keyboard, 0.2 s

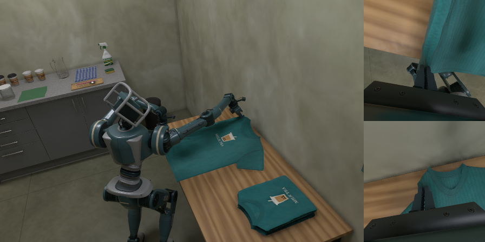R 331 1184 1748, 44 89 14, 31 -1 -95, 4. L -234 1183 1567, 0 100 -1, 33 -1 -94, 4. Base. Camera 2095, -5 56 83, 100 10 0

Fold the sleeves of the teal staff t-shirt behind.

R> r25 x2 L> r25 x3
